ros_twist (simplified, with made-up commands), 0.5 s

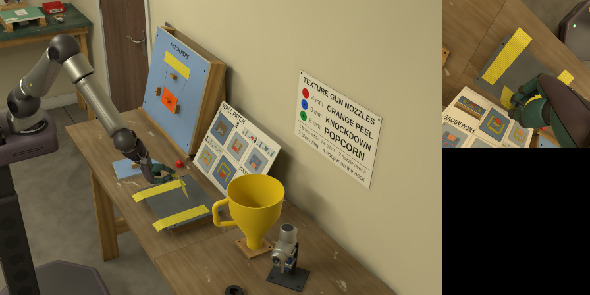R 445 -428 203, 94 1 -34, -34 -1 -94, 0, tips 15 41 124, 23 54 125, 7 52 126, -10 42 56, -22 42 51. Base. Camera -215 -1934 1334, 42 74 -53, 87 -49 1

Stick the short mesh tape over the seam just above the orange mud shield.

twist: {linear: {x: 0.000, y: 0.102, z: 0.060}, angular: {x: -0.33, y: 0.47, z: 0.79}}
gripper: {position: 0.000}
thumb: {thumb_x: 0.000, thumb_y: 0.000, thumb_z: 0.000}
index: {index_x: 0.000, index_y: 0.000, index_z: 0.000}
middle: {middle_x: 0.000, middle_y: 0.000, middle_z: 0.000}
ring: {ring_x: 0.000, ring_y: 0.000, ring_z: 0.000}
little: {little_x: 0.000, little_y: 0.000, little_z: 0.000}
cmd_vel: {linear: {x: 0.000, y: 0.000}, angular: {z: 0.000}}
